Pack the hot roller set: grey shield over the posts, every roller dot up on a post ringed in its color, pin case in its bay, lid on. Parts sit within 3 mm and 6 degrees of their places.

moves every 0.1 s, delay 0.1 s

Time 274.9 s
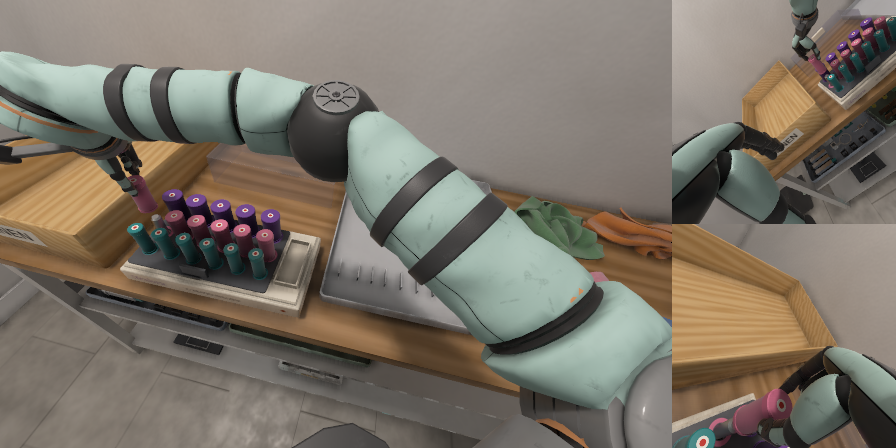C547 R415579337500600500467500594015t513520604i513558605m506537553e498532306 L360552254500600500494500400081t513510603i518411604m503410605e377533165 E473537

R503498500
hold
hold
hold
R502505500
R502512500
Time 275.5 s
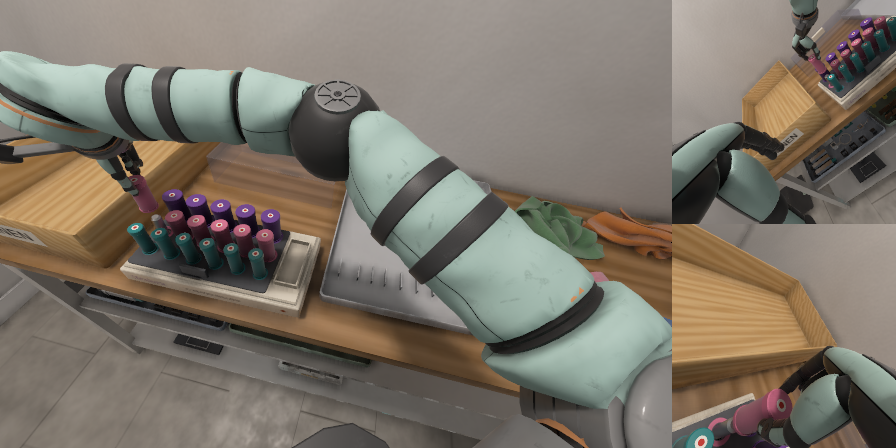C547 R415581337500600500467500594015t513520604i513558605m506537553e498533307 L360552254500600500494500400081t513510603i518411604m503410605e377533165 E473537

R502513500e496513501
R502511499e496513501
R502511499
R502513499
R502517499
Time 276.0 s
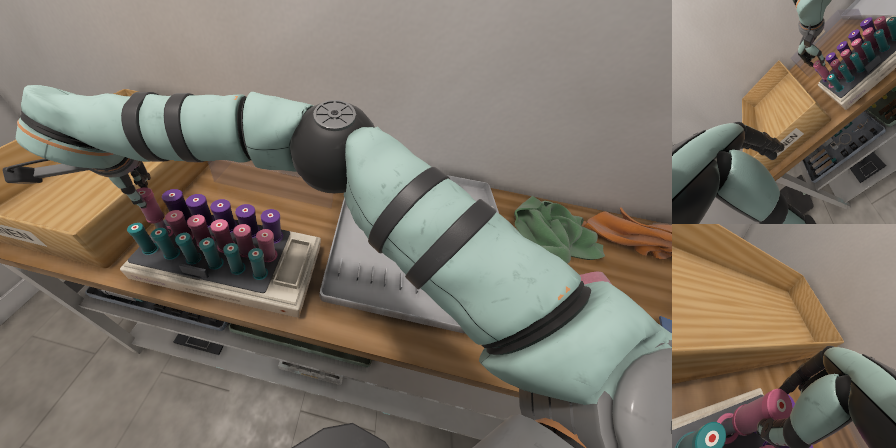C547 R415588337500600500467500594015t513520604i513558605m506537553e498538308 L360552254500600500494500400081t513510603i518411604m503410605e377533165 E473537

R502520499
R501517499
R502513499
R502507500
hold
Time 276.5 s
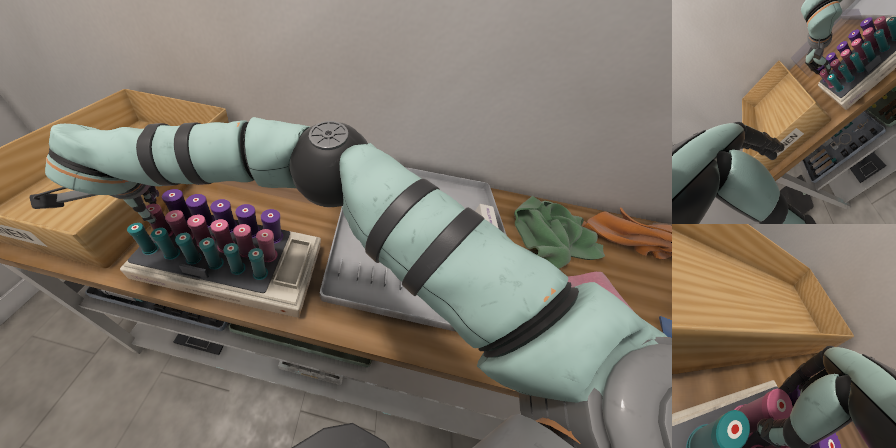C547 R415597337500600500467500594015t513519604i513558605m506537553e498543308 L360552254500600500494500400081t513510603i518411604m503410605e377533165 E473537

hold
hold
Rt500506499i501495499
R502499499t499500500i500499500
R502498499t500499500i500501500
R502496500t500498500i500501500
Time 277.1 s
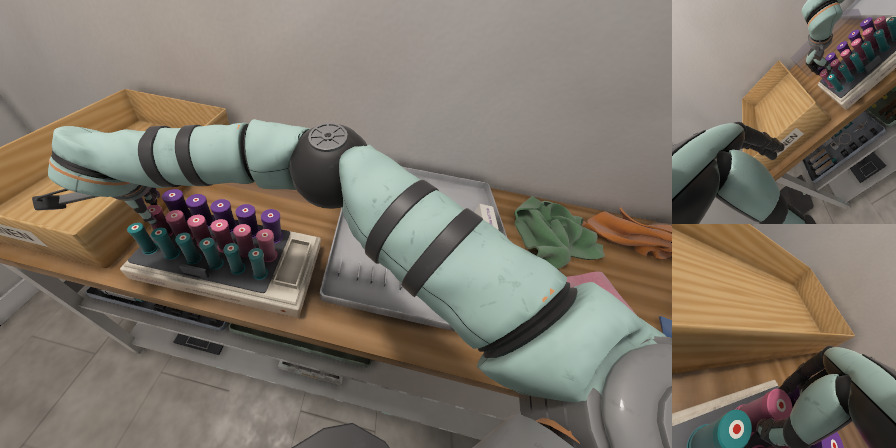C547 R415598337500600500467500594017t513518604i513559605m506537553e498543308 L360552254500600500494500400081t513510603i518411604m503410605e377533165 E473537

R502489500t500498500i500502500
R503482499t500498500i500503500
R508476499500501500500t500497500i500503500
R516474501500502500500t500498500i500503500m500500503
R532481504500508500500m500500505
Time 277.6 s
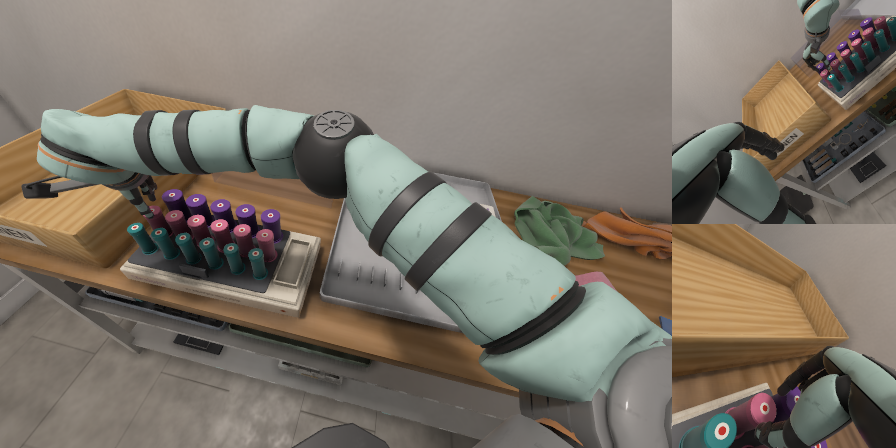C547 R417590338500600500468500595022t513515604i512562605m506537554e502537310 L360552254500600500494500400081t513510603i518411604m503410605e377533165 E473537

R547491506500515500500m500500505
R554497507499517499500m499500505e533490518
R555498507499518499500m499500504
R555499507499518499500
R554499507500518499500
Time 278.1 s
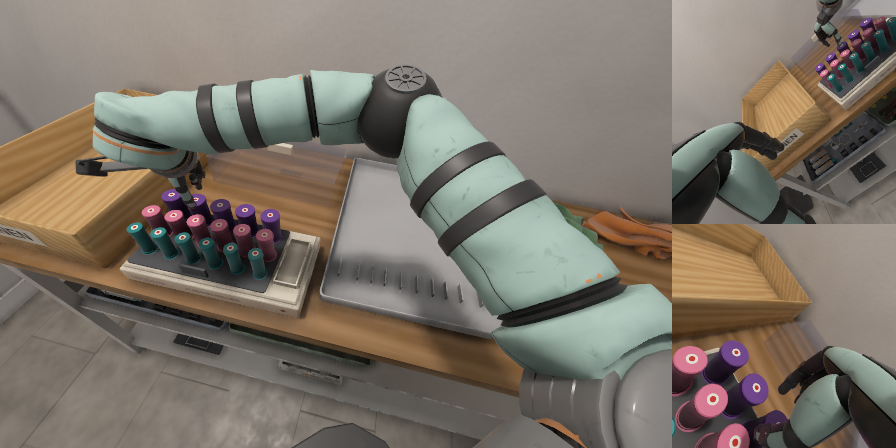C547 R443586341499600500496500600023t512514604i513564605m505537561e521529319 L360552254500600500494500400081t513510603i518411604m503410605e376533165 E473537

R554499507500519499500
R555498507499519499500m500500501
R555499507499518499500e535497506
R555499507499518499500
R555499507499518499500
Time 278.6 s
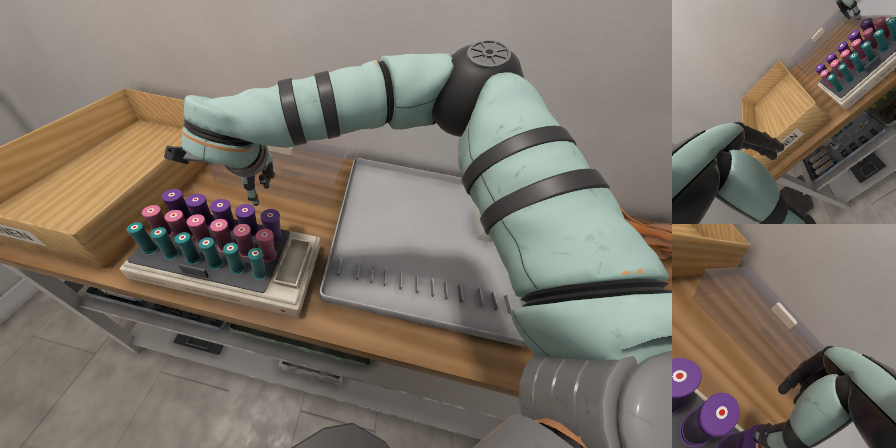C547 R472586345499600500529500596023t512514604i513564605m505537562e541525323 L360552254500600500494500400081t513510603i518411604m503410605e376533165 E473537

R555499507500518499500
R555499506500519499500
R555499506499519499500
R555499507499518499500
R555500508499518499500
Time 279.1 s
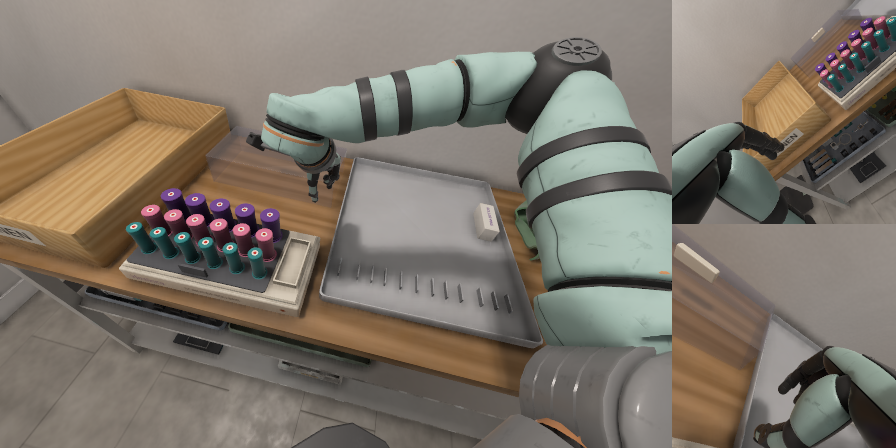C547 R502586349499600500560500580023t512514604i513564605m505537562e562522320 L360552254500600500494500400081t513510603i518411604m503410605e376533165 E473537

R555500507500518499500
R555499507500519499500
R554498507500518499500
R555499507500518499500
R555499507500518499500
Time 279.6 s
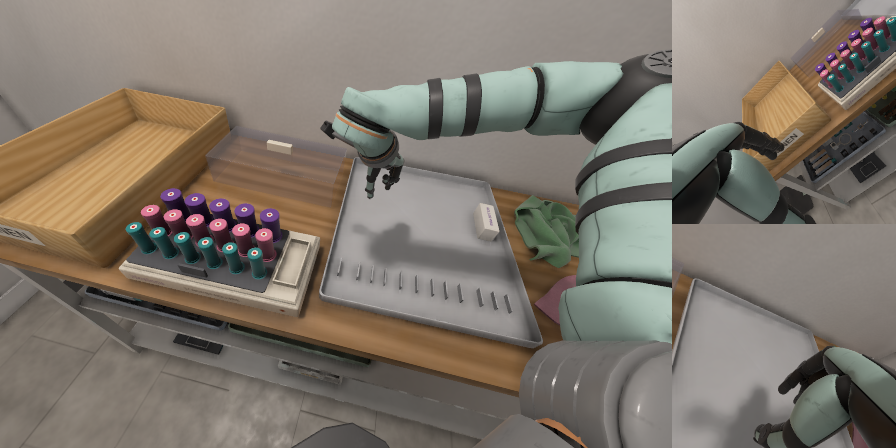C547 R531586353499600500583500556023t512514604i513564605m505537562e581522313 L360552254500600500494500400081t513510603i518411604m503410605e376533165 E473537

R555499507500518499500
R554499507500518499500
R554499507500518500500
R554499507500518500500
R554499507500518499500
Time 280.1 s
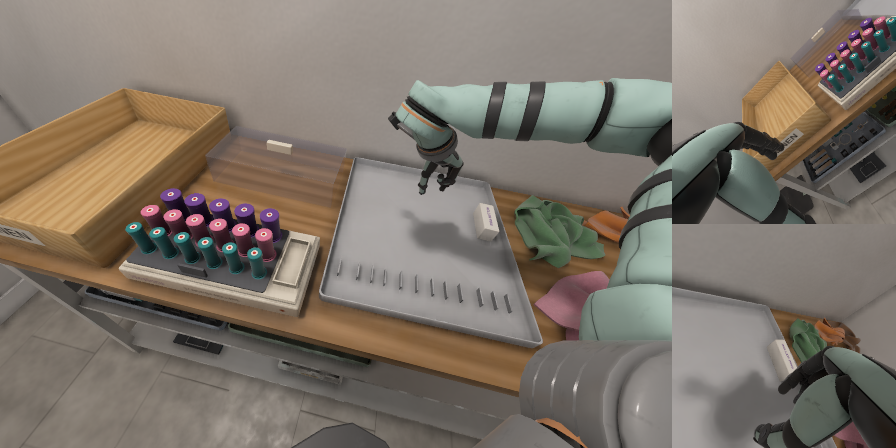C547 R560586357499600500597501524023t512514604i513564605m505537562e595524304 L360552254500600500494500400081t513510603i518411604m503410605e376533165 E473537

R554499506500518499500
R554499506500518499500
R554500507500518499500
R552502507501517499500
R545510506501514499500
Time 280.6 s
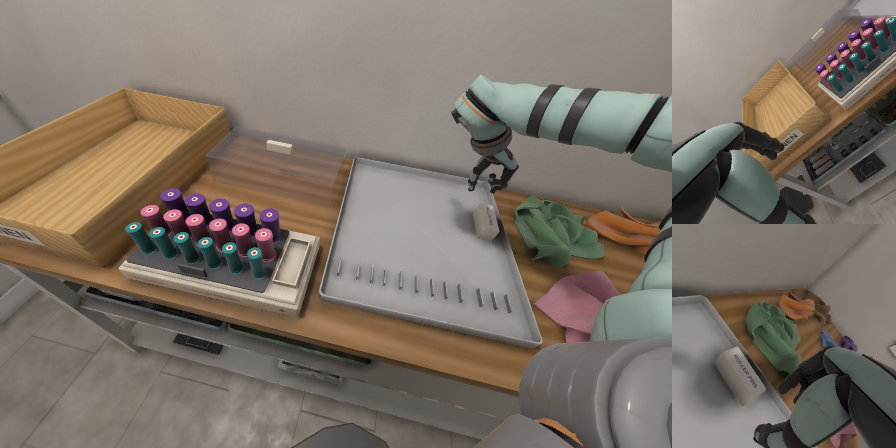C547 R590586361499600499599501490023t512514604i513564605m505537562e601527299 L360551254500600500494500400081t513510603i518411604m503410605e376533165 E473537

R538520504500511499500
R525529502501506499500
R513533501501502499500
R505527500
R501519500
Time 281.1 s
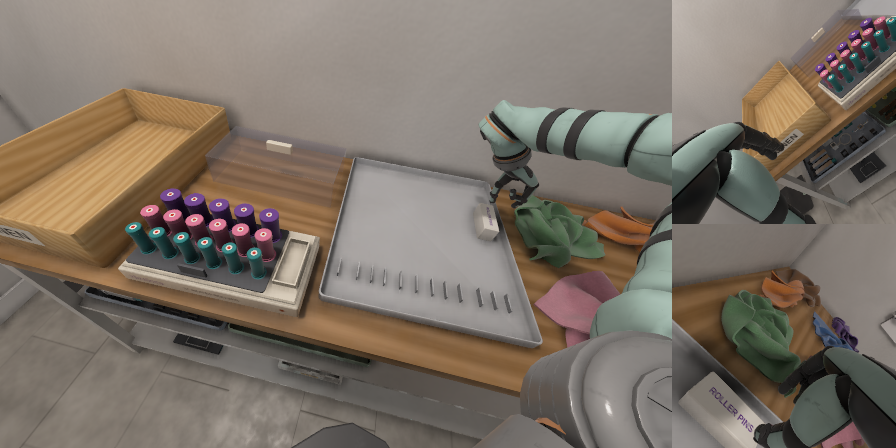C547 R605600363500600499597499476023t512514604i513564605m505537562e600531301 L360551254500600500494500400081t513510603i518411604m503410605e376533165 E473537

R500510499
hold
hold
hold
hold
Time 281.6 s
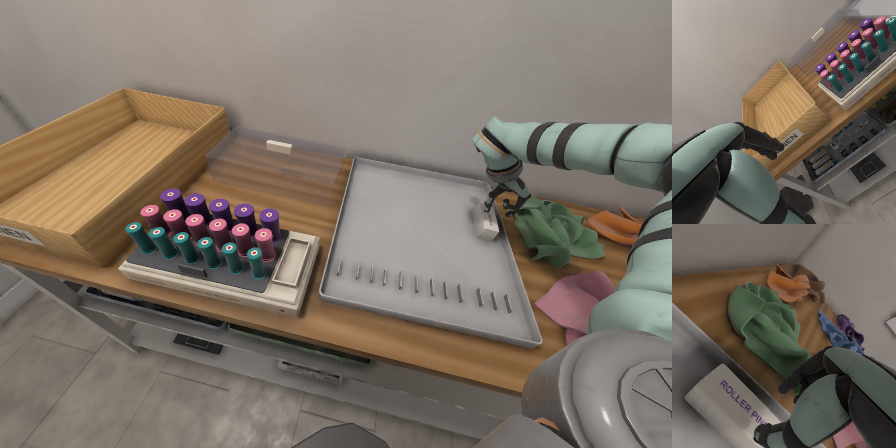C547 R605605363500600500597500476023t512514604i513564605m505537562e600532302 L360551254500600500494500400081t513510603i518411604m503410605e376533165 E473537

hold
R499498499
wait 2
R500499499
hold
R500500499t500497500i500503500
R500505499t500496500i500504500
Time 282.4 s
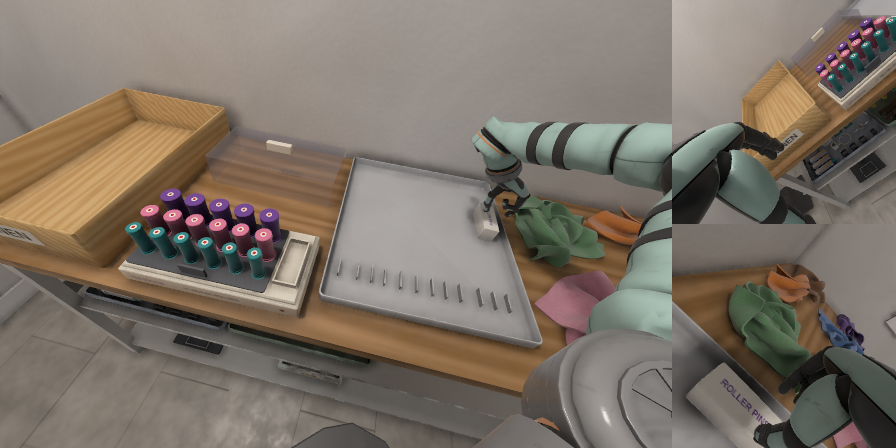C547 R604605363500600500597499476024t512514604i513565605m505537562e600532302 L360551254500600500494500400081t513510603i518411604m503410605e376533165 E473537

R500510499500500501500
R500514499
R500515499
R500514500
R500511499
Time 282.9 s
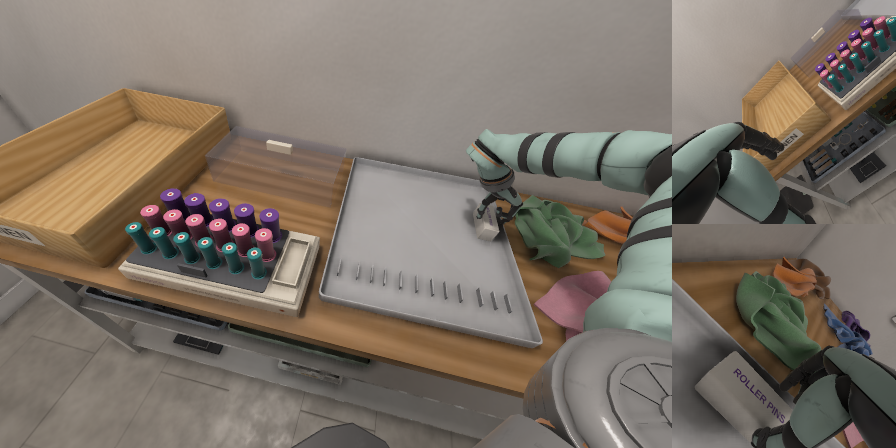C547 R604613363500600499597500476029t512511604i513568605m505537562e598535305 L360551254500600500494500400081t513510603i518411604m503410605e376533165 E473537

R500506498
hold
hold
hold
Rt500506500i500495500
hold
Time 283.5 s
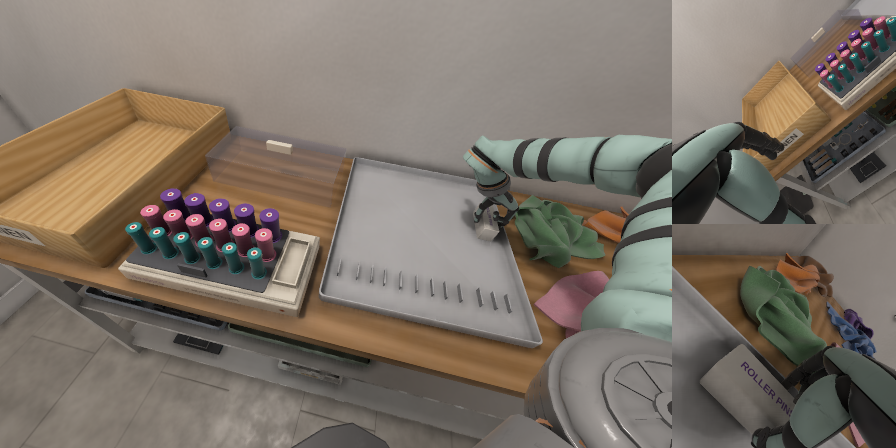C547 R604615363500600500597500476027t512512604i513567605m505537562e598536305 L360551254500600500494500400081t513510603i518411604m503410605e376533165 E473537

Ri500495500
Rt500504500i500495500
Rt500504500i500499500
Rt500502500i500497500
Rt501505499i501493499m500500499
Rt501509498i501489498m500500497
R500493499t501510498i501488498
R500483500t501511498i501488498m500500497
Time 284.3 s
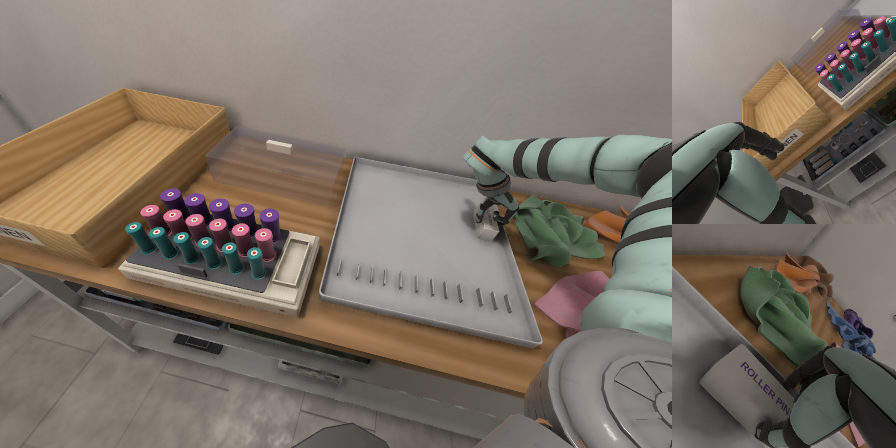C547 R604614363500600500597500476020t513517604i513562605m505537560e598535305 L360551254500600500494500400081t513510603i518411604m503410605e376533165 E473537

R500470500m500500497
R500458499
R497454497m500500497
R493456495
R482468492500500500500
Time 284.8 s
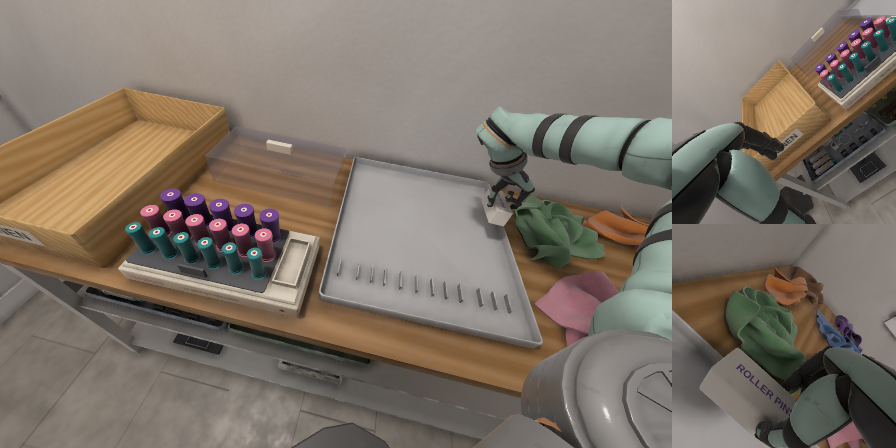C547 R603595363499600500597501476020t513517604i513562605m505537556e602529299 L360551254500600500494500400081t513510603i518411604m503410605e376533165 E473537

R465484487500500501500t500512498m501500498
R455495483
R453498481500500502500
R452499481500499502500m500501499
R452499481499499502500e487495512
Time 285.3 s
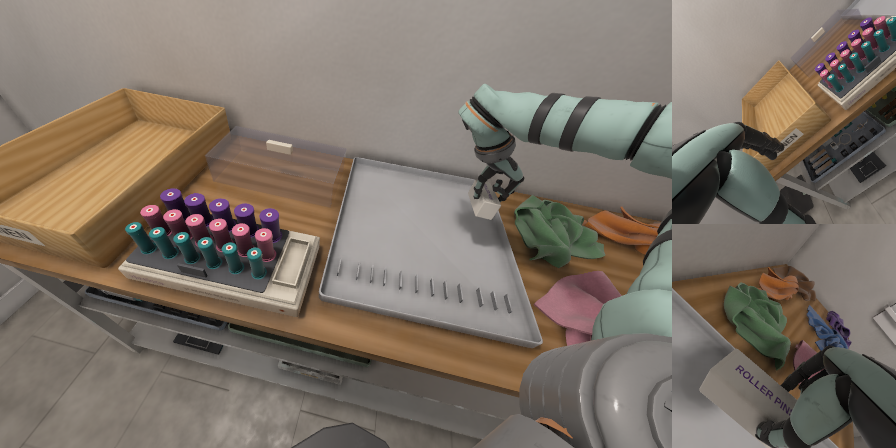C547 R582589355498600501597503477019t512517605i513562605m506537554e600527300 L360552254500600500494500400081t513510603i518411604m503410605e376533165 E473537

R452499481499500502500e484494514
R452499481500500502500
R452499481500499502500
R452499481499499503500
R452499481
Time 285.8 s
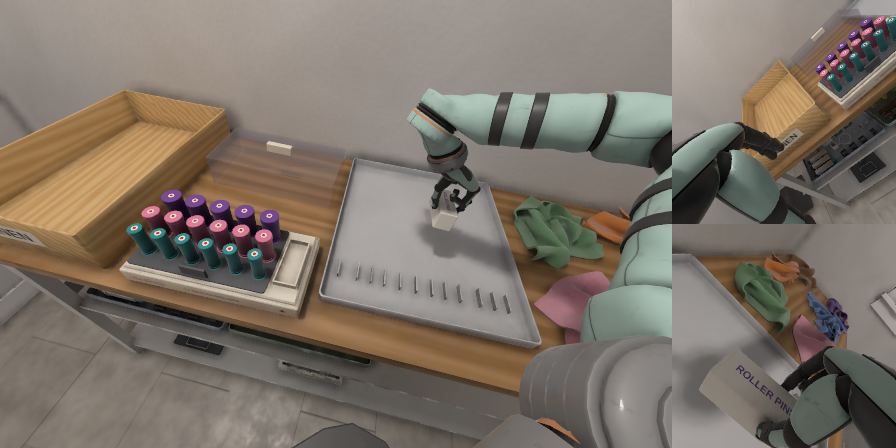C547 R556590346495600501597505478020t512517605i513562605m506538553e591526309 L360552254500600500494500400081t513510603i518411604m503410605e376533165 E473537

R452499481500500502500
R452499481500500503500
R452499480499499503500
R452499480
R452499481500499502500
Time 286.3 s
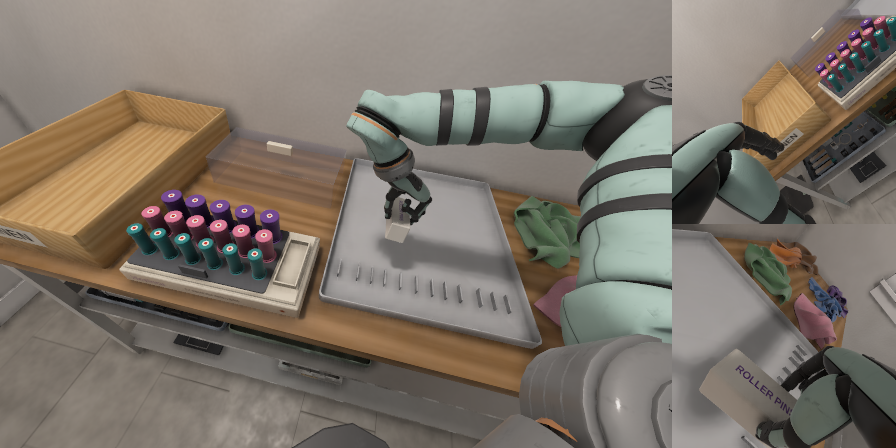C547 R529590335492600501597508479020t512517605i513562605m506538553e574528318 L360552254500600500494500400081t513510603i518411604m503410605e376533165 E473537

R452499481500500503500
R453500481500500503500
R453500481
R452499480499499502500
R453499481499499503500
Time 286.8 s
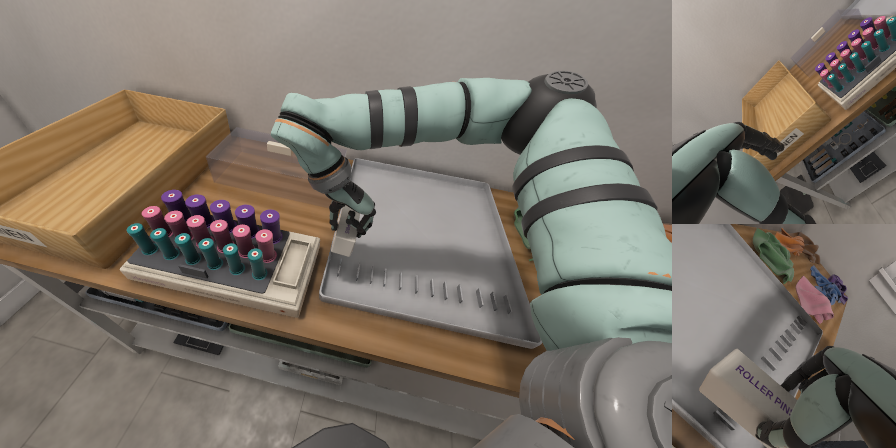C547 R503590326489599501597511480020t512517605i513562605m506538553e552531324 L360552254500600500494500400081t513510603i518411604m503410605e376533165 E473537

R456499482500499503500
R464500485
R475502489
R486502493
R495500497
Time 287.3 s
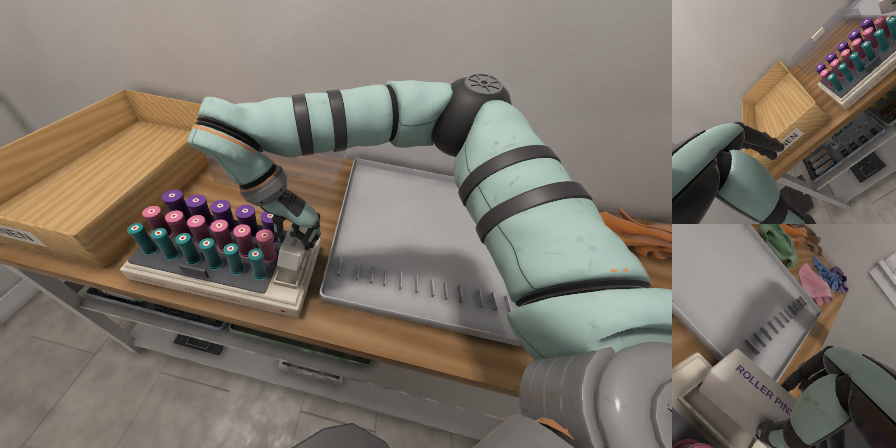C547 R483591318487599501597513481020t512517605i513562605m506538553e536534324 L360552254500600500494500400081t513510603i518411604m503410605e377533165 E473537

hold
R502498499500500501500
hold
Rt502511498m500500499
hold
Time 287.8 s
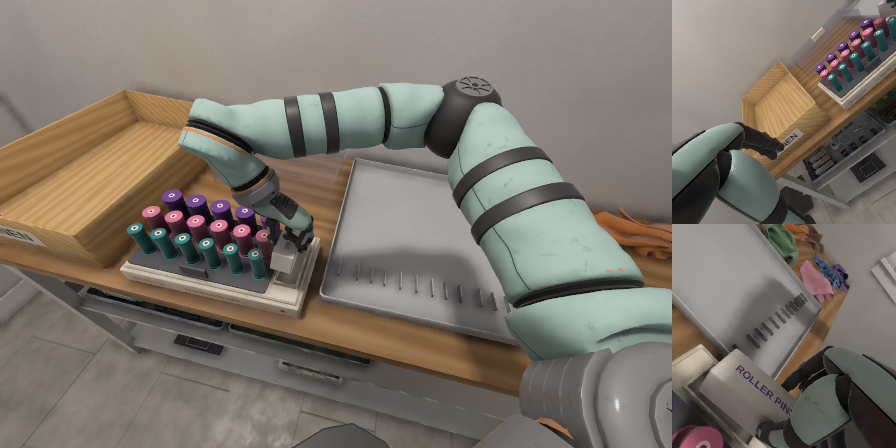C547 R482591318486599501597514481020t512517605i513562605m506538553e536534324 L360552254500600500494500400081t513510603i518411604m503410605e376533165 E473537

hold
R502499500
hold
hold
hold
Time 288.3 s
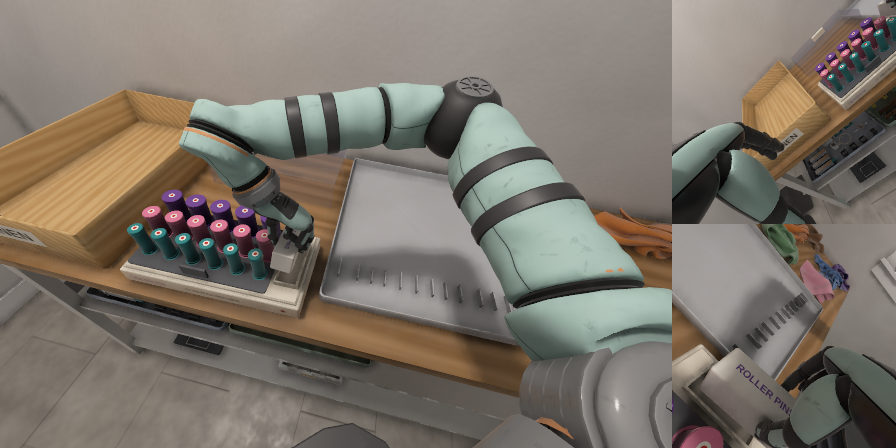C547 R482591318486599500597514481020t513517605i513562605m506538552e536534325 L360552254500600500494500400081t513510603i518411604m503410605e376533165 E473537

R502505500502501500500
R503512501504501500500e499512502
R503514500
R502513500501500501500
R502512500
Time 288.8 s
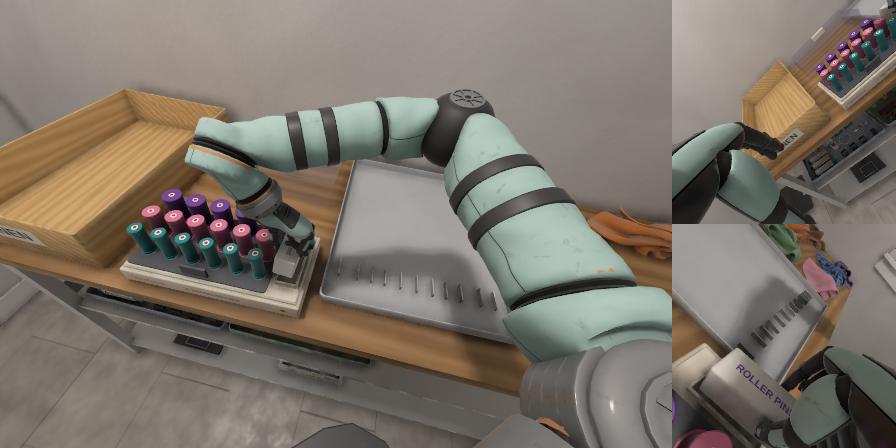C547 R483597318486599504597515481020t513517605i513562605m506538552e537539325 L360552254500600500494500400081t513510603i518411604m503410605e376533165 E473537

R502511499
R501506499
hold
R504498501
R506498503
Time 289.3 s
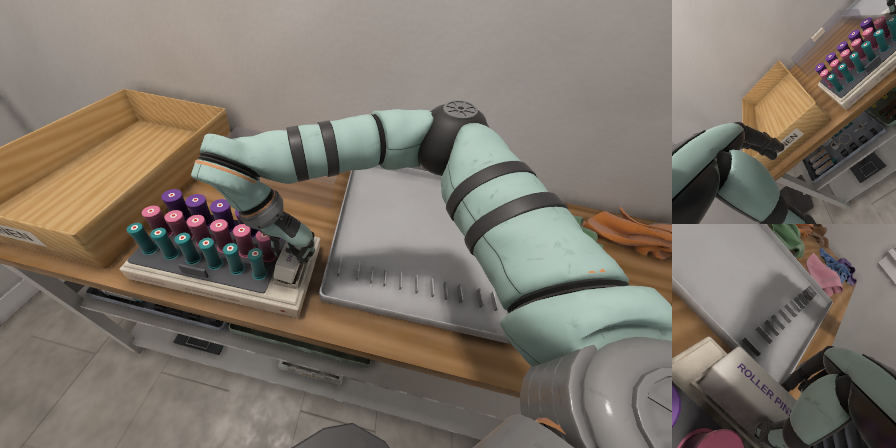C547 R483600319485599504597515481020t513517605i513562605m506538552e537541326 L360552254500600500494500400081t513510603i518411604m503410605e376533165 E473537

R507499504
R506499504501500499500
R502500502502500495500
R499503500503500492500
R498504499503500491500
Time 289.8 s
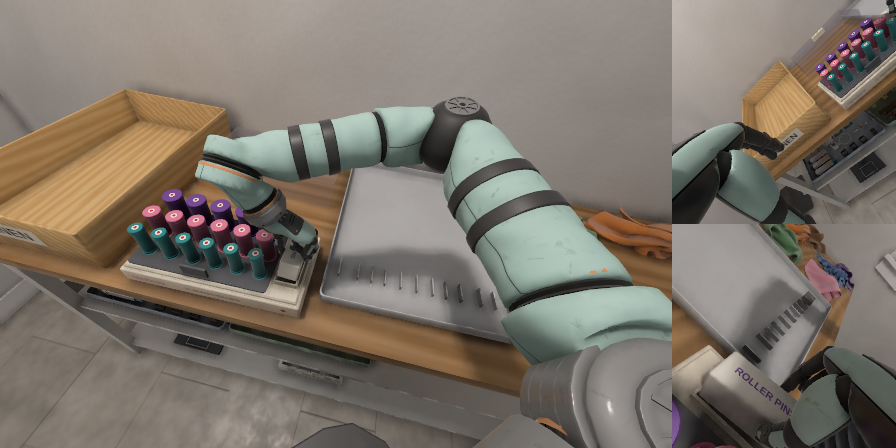C547 R485601320492599507598509482021t512516605i512561605m506538552e535540325 L360552254500600500494500400081t513510603i518411604m503410605e376533166 E473537

R498505499503499491500
R498505497504499493500
R498505495506500497500
R499503496
hold
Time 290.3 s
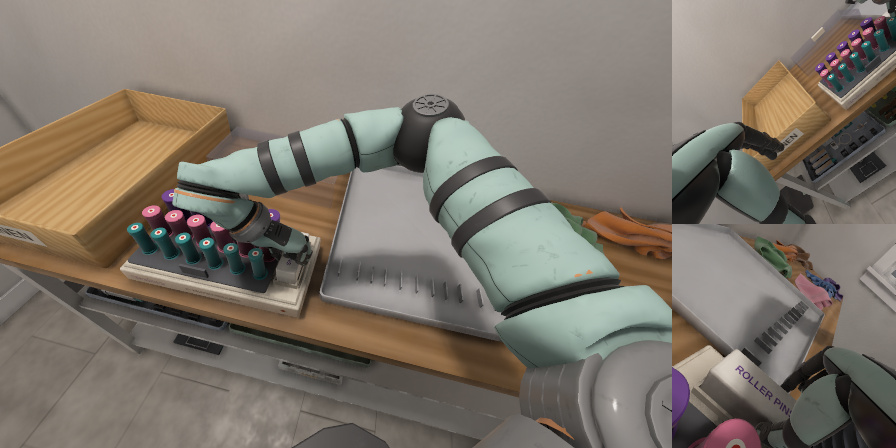C547 R483604319501599514598501483020t513516605i513561605m506538552e527540323 L360552254500600500494500400081t513510603i518411604m503410605e376533165 E473537

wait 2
Rt500507499i501495499
Rt500501500i500499500
Rt500499500i500501500
Rt500498500i500501500
Rt500498500i500502500
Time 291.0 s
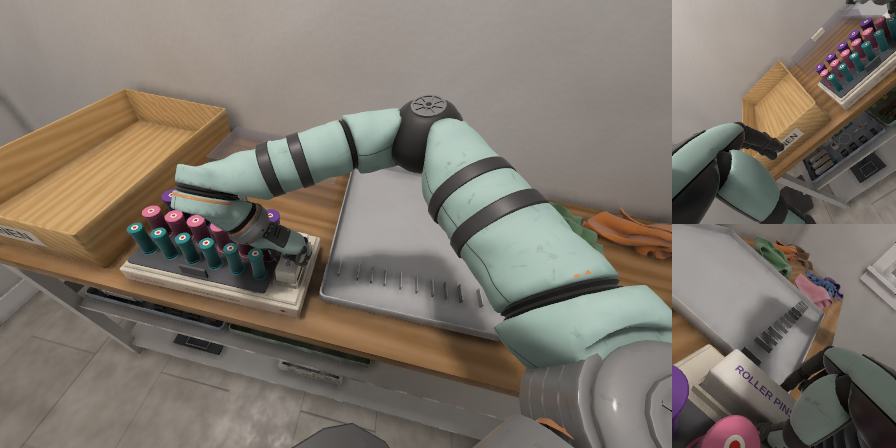C547 R483604319501599514598501483024t513513605i513563606m506538552e527540323 L360552254500600500494500400081t513510603i518411604m503410605e376533165 E473537

Rt500497500i500503500
Rt500496500i500505500m500499504
Rt500498500m500498506
Rm500499507
Rm500500505
Rm500501504
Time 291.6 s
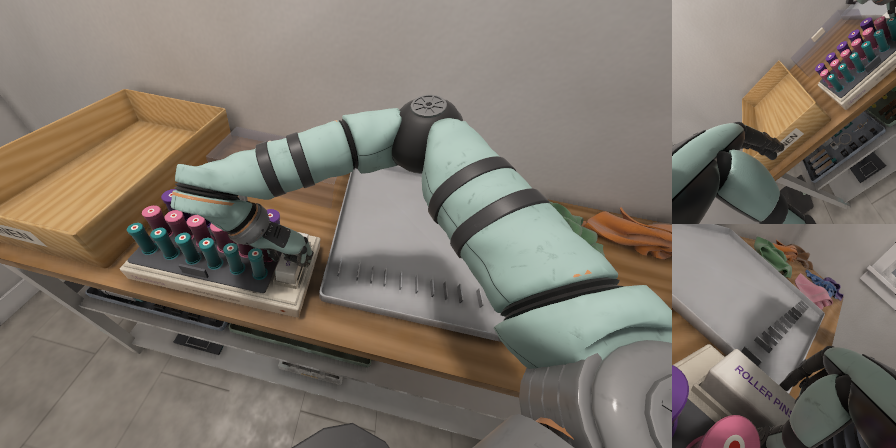C547 R483604319501599514598501483028t513511605i513568606m506536560e527540323 L360552254500600500494500400081t513510603i518411604m503410605e376533165 E473537

hold
hold
hold
R501495499
R501488499
R501482500
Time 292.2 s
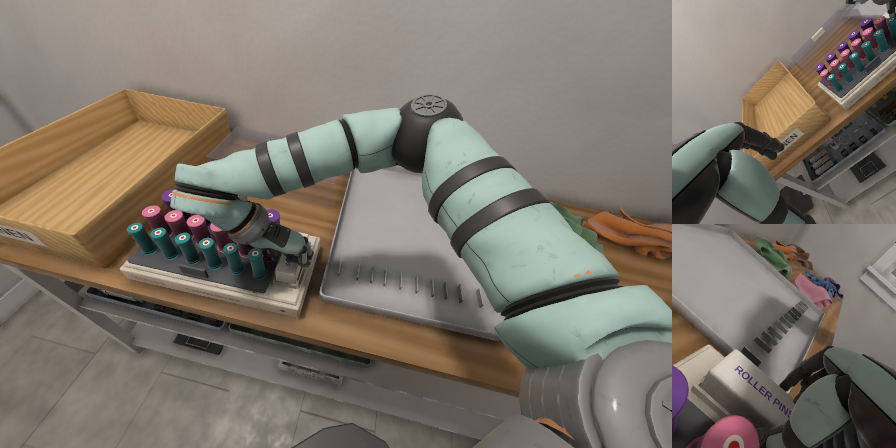C547 R483603318501599514598501483029t513511605i513568606m506537562e527538323 L360552254500600500494500400081t513510603i518411604m503410605e376533165 E473537

R502477500
R502475499
R501474499
R501476500
R501482500
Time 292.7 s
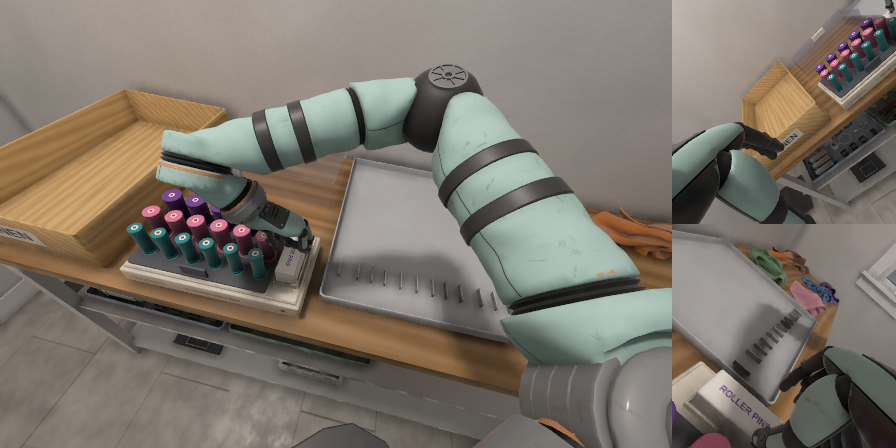C547 R483590319501599514598502483029t513511605i513568606m506537562e528528321 L360552254500600500494500400081t513510603i518411604m503410605e376533165 E473537

R501488499
hold
R502498500
hold
hold
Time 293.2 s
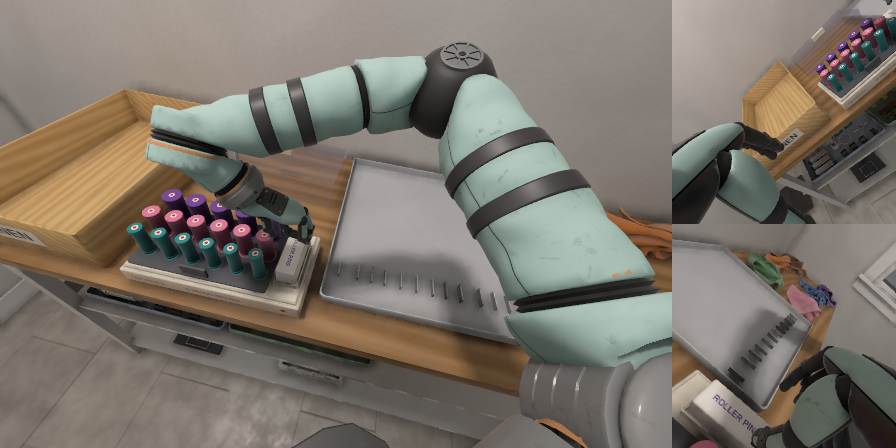C547 R483586319501599514598501482029t513511605i513568606m506537562e528526321 L360552254500600500494500400081t513510603i518411604m503410605e376533165 E473537

B502502505
B509509519
B516519536
B521525548
B523527552
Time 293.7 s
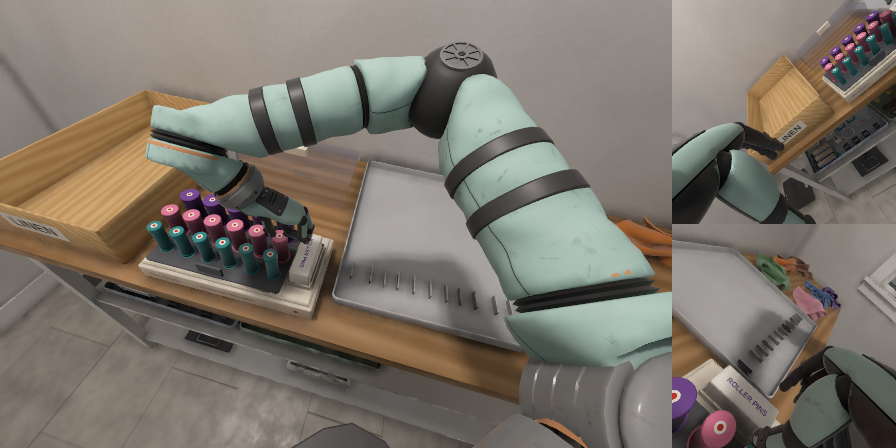C547 R482587319500599514598502483029t513511605i513568606m506537562e521526322 L359551254499600500494500400081t513510603i518411604m503410605e373533163 E473537

B521524546
B514516532
B506507514
hold
hold
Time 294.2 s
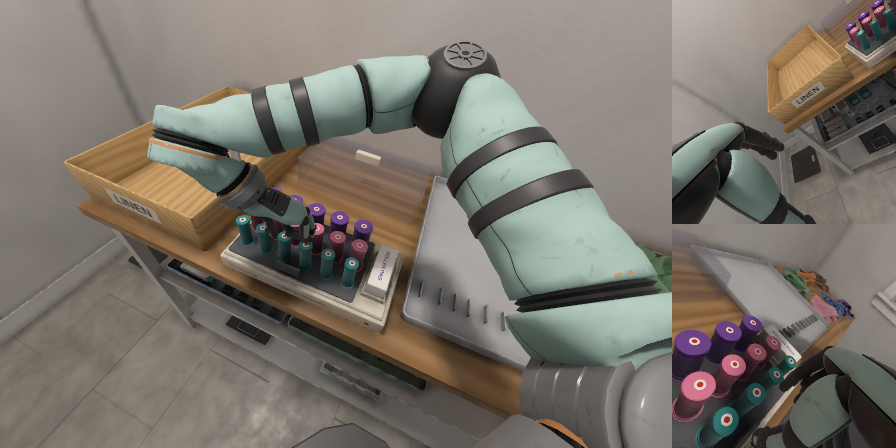C547 R484586318501599514598501483029t513511605i513568606m506537562e531526321 L361552254500600500494500400081t513510603i518411604m503410605e378533165 E473537

hold
hold
hold
hold
R503498499
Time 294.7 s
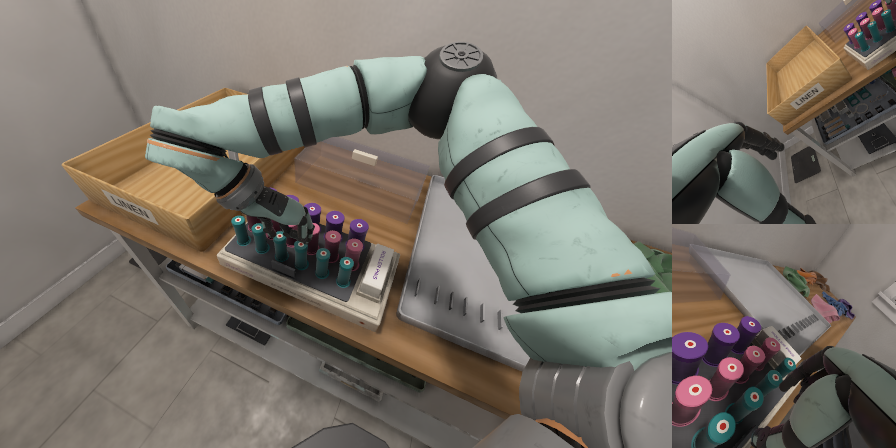C547 R483587318502599514598501483029t513511605i513568606m506537562e529526321 L360552254500600500494500400081t513510603i518411604m503410605e377533165 E473537

hold
hold
R504499507500497500500t500504500i500497500
R508499516499493500500t500505500i500495500
R514498524499488499500t500505500i500495500
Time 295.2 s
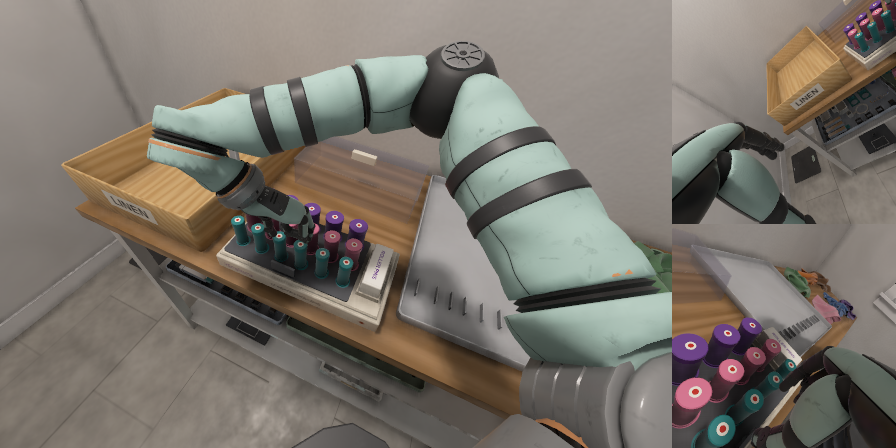C547 R484586321501599513599501486026t513513605i513566606m506537562e530525321 L360552254500600500494500400081t513510603i518411604m503410605e376533165 E473537

R518498530499485499500t500501500i500498500
R519498534499484499500t500505499i500495499
R519499535499483499500t500502500i500497500
R518499535499483499500t500503499i500496499
R519498536499483499500t501506499i501493499m500500499
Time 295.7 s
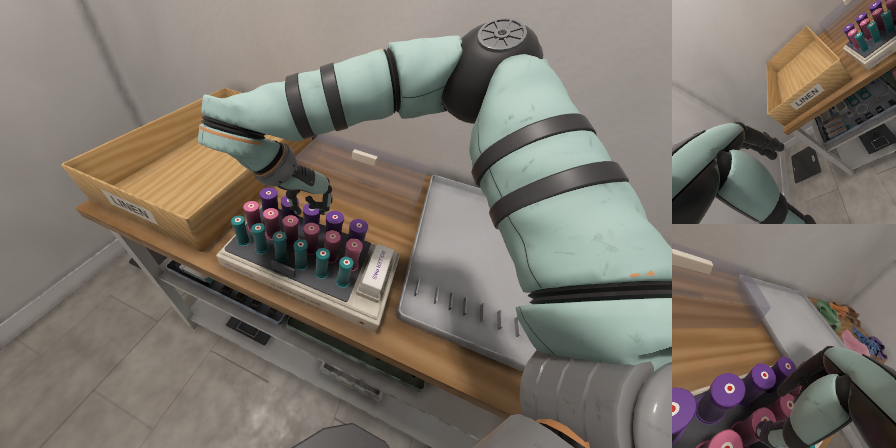C547 R492587339499599510599499515018t513518604i513560605m506537562e539520321 L360552254500600500494500400081t513510603i518411604m503410605e376533165 E473537

R519498536499483499500t500500501i500501500m500500501
R519498536499483499500t500498501
R519498536499483499500
R519499536499482500500
R519499536499482500500e520509503
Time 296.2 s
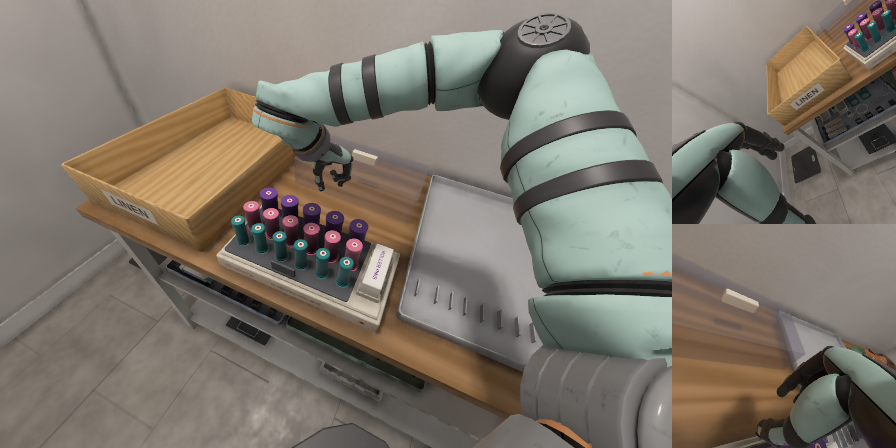C547 R502586359499600506589498546018t513518605i513560605m506537563e549519321 L360552254500600500494500400081t513510603i518411604m503410605e376533165 E473537

R519499536500483499500
R519499536500483499500
R519498536499483500500
R519498536499483500500
R519499535499483499500
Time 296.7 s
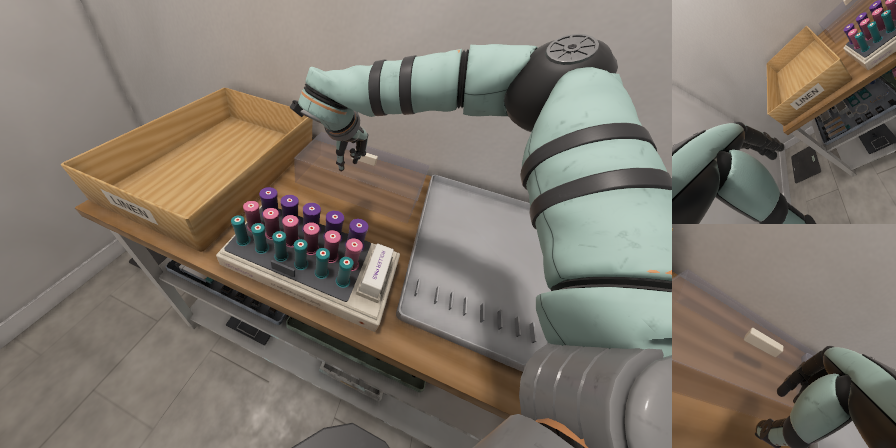C547 R512586379499600503569499572018t513518605i513561605m506537563e558523321 L360552254500600500494500400081t513510603i518411604m503410605e376533165 E473537

R519499536499483499500
R519500536499483500500
R518502534500485500500
R516505531500487500500
R512509522501492500500
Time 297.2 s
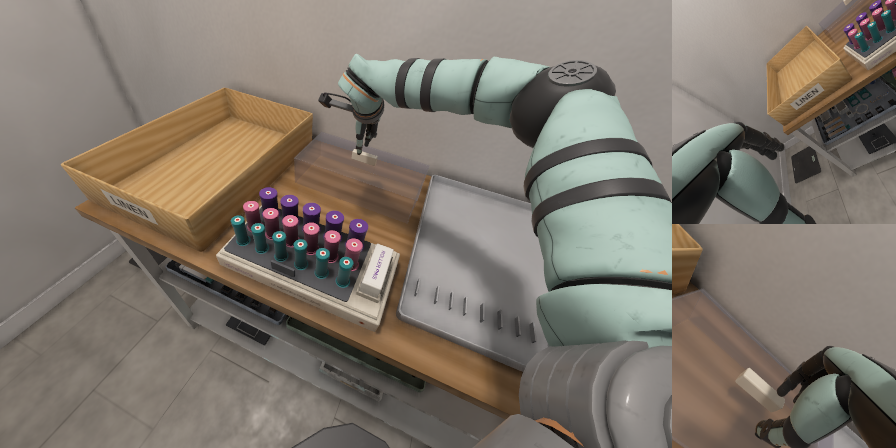C547 R521587398500600499544501590018t513518605i513561605m506537563e561530323 L360552254500600500494500400081t513510603i518411604m503410605e376533165 E473537

R508511512
R503506505
hold
R501499499
hold
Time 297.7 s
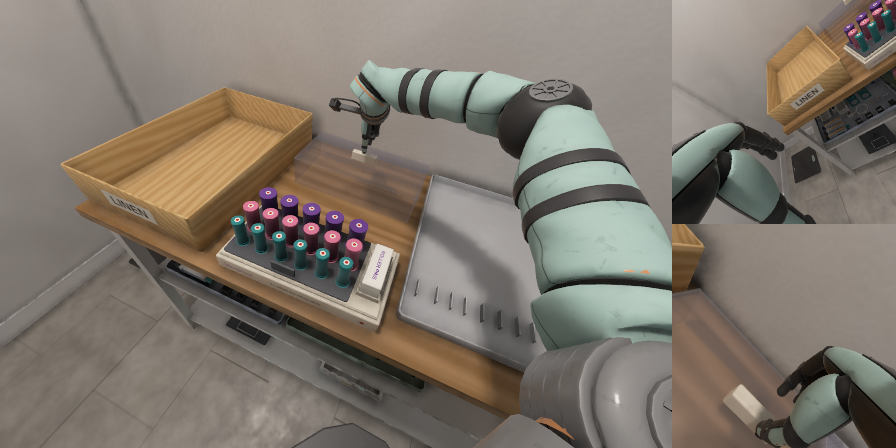C547 R524591403500600500540500592018t513518605i513561605m506537563e561532323 L360552254500600500494500400081t513510603i518411604m503410605e376533165 E473537

hold
hold
R500499498
hold
hold
hold
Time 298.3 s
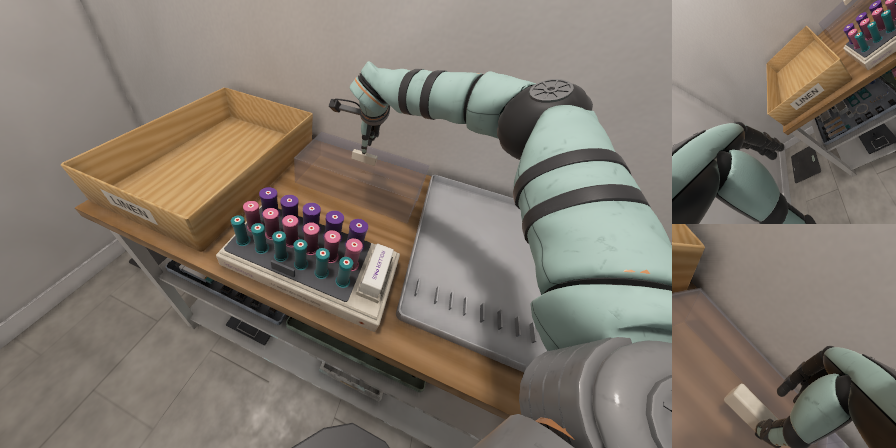C547 R524591403500600500540500592018t513518605i513561605m506537563e561532323 L360552254500600500494500400081t513510603i518411604m503410605e376533165 E473537

R500504499
R500510499
R500513500
R501513500500500501500
R501511499
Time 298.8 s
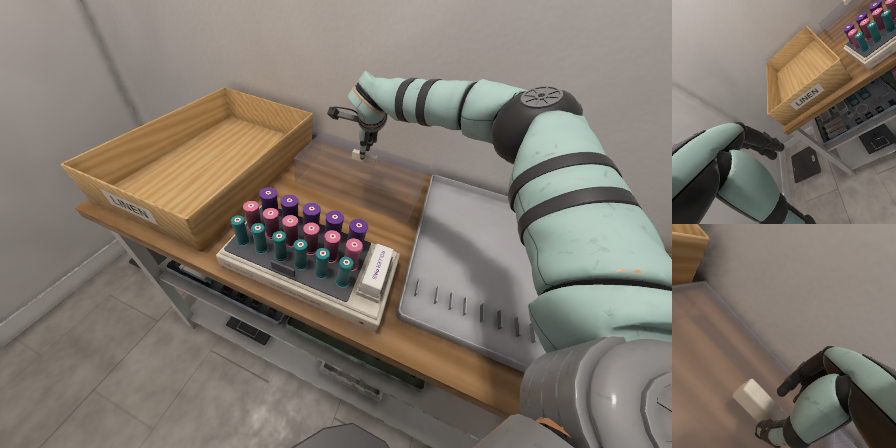C547 R523597403500600500540500592018t513518605i513561605m506537563e560535324 L360552254500600500494500400081t513510603i518411604m503410605e376533165 E473537

R501509499
R501504499500500500500
hold
hold
Rt500507499i500496500
hold
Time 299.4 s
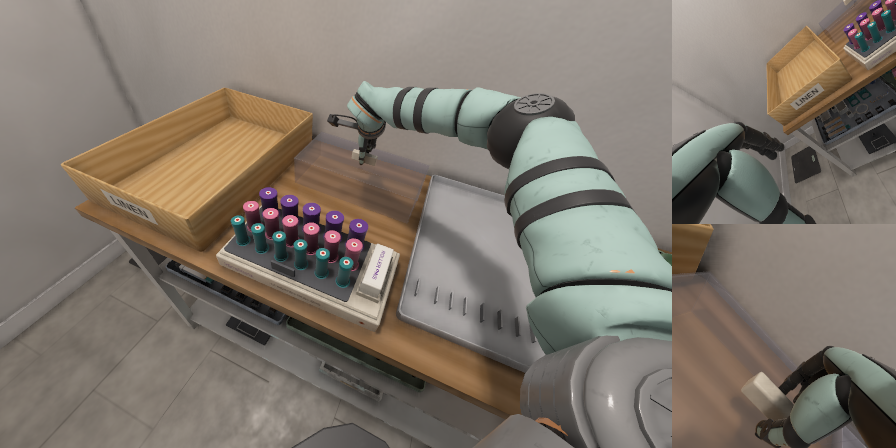C547 R523600403500600500540500592017t513519605i513560605m506537563e560537324 L360552254500600500494500400081t513510603i518411604m503410605e376533165 E473537

Rt500506500i500495500
Rt500504500i500495500
Rt500503500i500496500
Rt499504500i500495500
Rt500504500i501495500
